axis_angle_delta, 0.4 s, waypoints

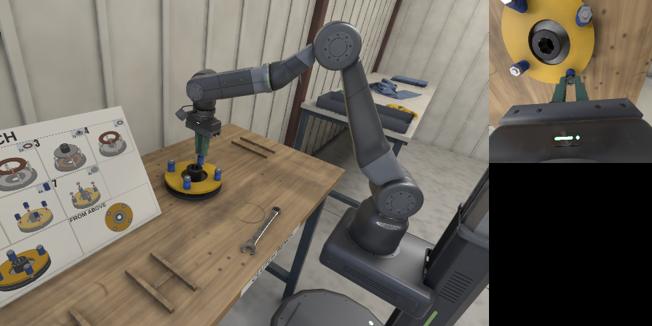R 624 181 88, 0 0 -100, 100 -2 0, 16. Base. Camera 71 816 536, 45 -75 -49, -81 -57 13

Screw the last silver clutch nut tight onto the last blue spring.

position: 0.0 0.0 0.0; rotation: 0.00 0.00 -1.00 49.5; gripper: 2.6
base: 0.0 0.0 0.0
